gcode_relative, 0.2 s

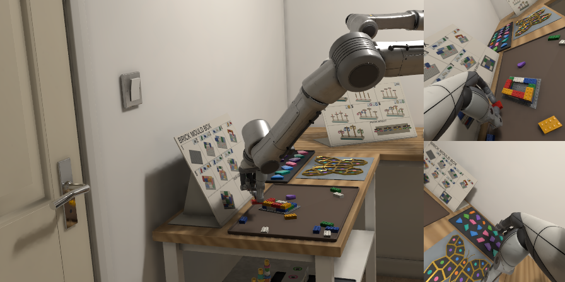R 526 -421 296, 0 0 -100, 100 0 0, 104, tips 9 -10 133, 25 112 135, 7 113 135, -11 113 131. L 731 130 47, 0 -1 -100, -42 91 -1, 1, tips 18 -38 122, 19 -64 124, 7 -47 72, -10 -44 65. Camera 469 1637 528, 24 -95 -19, -97 -23 -6

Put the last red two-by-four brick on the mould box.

T2 G91 G1 X-25.8 Y-17.8 Z13.4 A-1.1 B0.3 C11.6 S0.0
